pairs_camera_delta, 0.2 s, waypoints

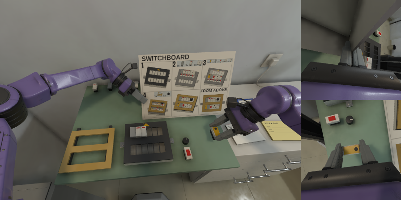R 253 120 502, -50 59 64, -5 -76 65, 44. L -31 -1 612, 74 62 27, 7 32 -94, 7. Base. Camera 554, 0 -66 -75

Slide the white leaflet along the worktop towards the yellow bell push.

R: position x=-1 y=+0 z=-1 grip=-10 | L: position x=+8 y=+0 z=+1 rotation rx=+0.3 ry=+0.1 rz=+0.4 grip=+28 | base forward=+0 left=+0 turn_left=+0.0
